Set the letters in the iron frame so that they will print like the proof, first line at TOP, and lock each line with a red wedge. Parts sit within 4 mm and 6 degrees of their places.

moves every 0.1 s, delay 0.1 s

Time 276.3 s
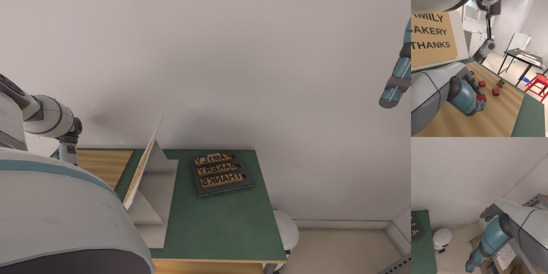C537 R585534326500600500574500568119t521486652i530630654m506630655e638525231 L349659372463570439416502554007t521462653i524424655m509444578e379551347

L500514500t501496499i501505499
L499508500t499500500i500500499
Lt500501500
Li500499500
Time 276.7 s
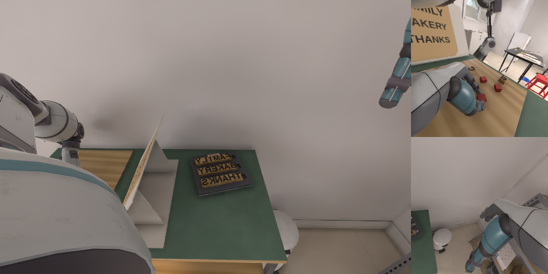C537 R585534326500600500574500568119t521486652i530630654m506630655e638525231 L349664372462570439416502554009t521463653i524423655m509444578e383556350

L500499500t500501500
L500498500t500501500i500499500
L500493500t500505500i499496500m500500501
L501485500t500504500i499495500m500500502
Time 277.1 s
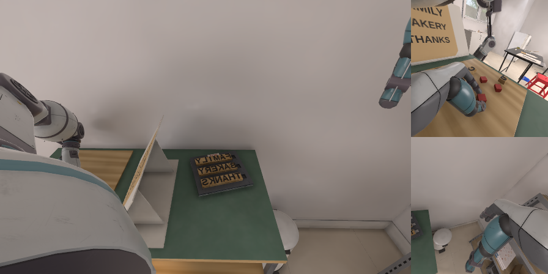C537 R585534326500600500574500568119t521486652i530630654m506630655e638525231 L349664372462570439416502554011t521464653i524421655m509444579e383556349

L500484500m500502508
L499490499m500500507
Lm500503506
Lm500502505
